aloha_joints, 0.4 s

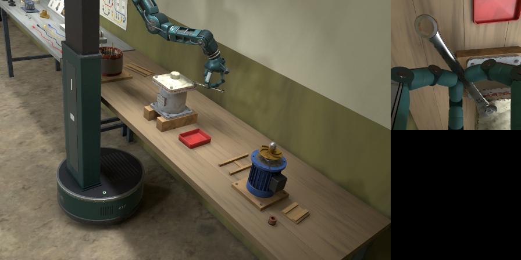R joints 69 38 59 22 -66 141, 307 -510 227, -4 0 -100, -83 56 3, 7, tips 0 -7 137, 18 11 137, -6 4 137. Torso joints 834. Base. Camera -893 -1738 986, 59 63 -51, 78 -62 13
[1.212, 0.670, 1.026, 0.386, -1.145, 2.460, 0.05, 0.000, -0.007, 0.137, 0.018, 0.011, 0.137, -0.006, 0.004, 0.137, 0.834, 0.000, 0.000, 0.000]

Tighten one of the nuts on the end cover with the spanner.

[1.227, 0.653, 1.055, 0.265, -1.090, 2.662, 0.00, 0.000, -0.004, 0.135, 0.012, 0.007, 0.134, -0.001, 0.001, 0.133, 0.834, 0.000, 0.000, 0.000]
